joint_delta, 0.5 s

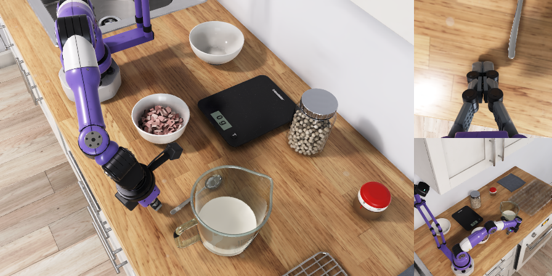R joints 16 58 61 -38 65 94, 406 -29 18, -7 29 -96, 97 24 0, 0. Camera 813 -199 770, -51 37 -78, 53 85 5

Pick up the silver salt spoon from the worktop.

R485523425368491671522
